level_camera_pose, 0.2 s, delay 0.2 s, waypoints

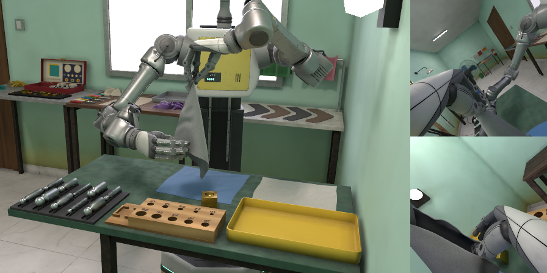R -52 345 1104, 100 8 5, 5 0 -100, 15, tips 16 34 134, 25 65 135, 7 64 135, -11 65 132. L -29 156 1155, -39 91 16, 84 42 -34, 0, tips 17 -41 135, 25 -50 134, 7 -53 137, -11 -52 132. Base. Camera 1303, 1 28 96, 100 -2 0
R487586526600508505505500400015t500500500i500500500m500500500r500500500 L493539539461591516584542466000t500500500i500500500m500500500r500500500 B500500500

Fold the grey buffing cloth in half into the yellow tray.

R485587527600508505505500400008t501504500i500495500m500495500r500494500 Lt502486495i499505498m499505497
